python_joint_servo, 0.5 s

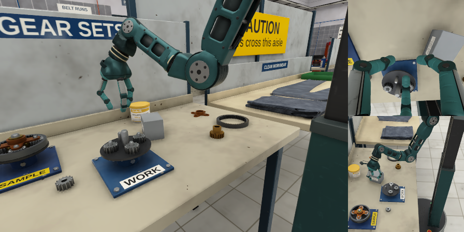R joints -29 18 105 21 -87 151, 453 249 147, 3 2 -100, -46 -89 -3, 51, tips 0 -34 152, 29 17 153, -29 17 153. Torso joints 778. Base. Camera -174 361 295, 85 -43 -31, -47 -88 -5
arm.servo_j([-0.502, 0.323, 1.837, 0.367, -1.517, 2.643])
arm.gripper.move(0.051)
arm.move_thumb(0.000, -0.034, 0.152)
arm.move_index(0.029, 0.017, 0.153)
arm.move_middle(-0.029, 0.017, 0.153)
torso.move(0.778)
base.move(0.000, 0.000, 0.000)

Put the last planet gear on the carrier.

arm.servo_j([-0.693, 0.104, 1.967, 0.411, -1.156, 2.541])
arm.move_index(0.030, 0.017, 0.153)
arm.move_middle(-0.030, 0.017, 0.153)
